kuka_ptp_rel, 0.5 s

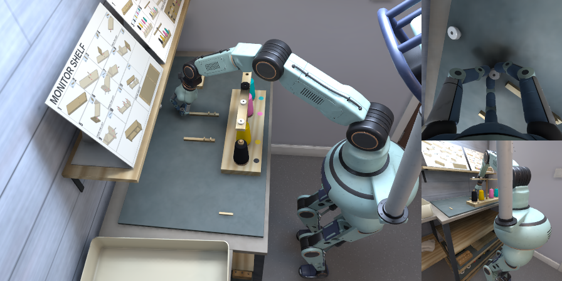R joints 26 53 63 17 39 147, 654 -295 898, 36 -3 -93, -93 7 -36, 14, tips 0 -12 143, 15 5 145, -17 6 145. Torso joints 284. Base. Camera 366 767 2053, 10 -61 -79, -100 -7 -8

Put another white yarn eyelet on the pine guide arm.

PTP_REL {A1 0.04, A2 -0.83, A3 0.33, A4 -0.15, A5 0.47, A6 0.17}
GRIP(0.4)
